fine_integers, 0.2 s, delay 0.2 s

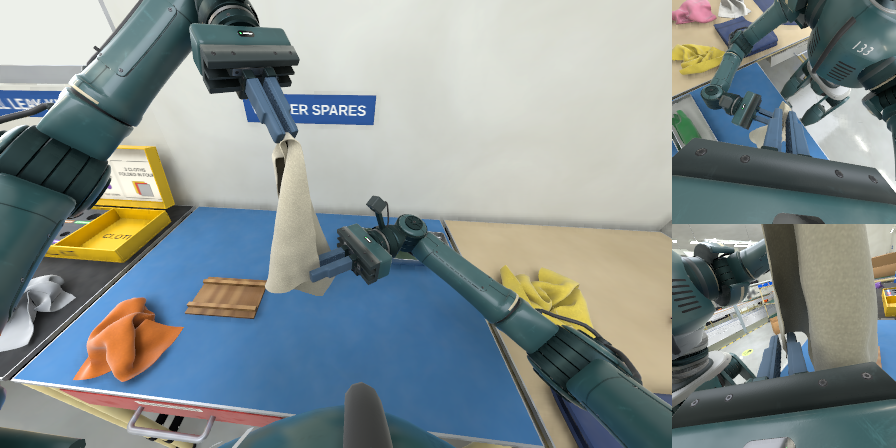R 365 69 1008, -56 83 1, 83 56 0, 10. L 399 102 1225, -50 -50 -71, -70 71 -1, 7. Base. Head 6 37. Camera 116 8 1299, 79 8 -60, 10 -100 0
36486,6924,100812,-7580,-14279,-7552,1034,39905,10242,122478,9062,-22121,3839,708,0,0,0,982,6484

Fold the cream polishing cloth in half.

36647,7225,100811,-7581,-14284,-7559,34,39910,10245,122483,9065,-22118,3845,624,-10,23,0,977,6505
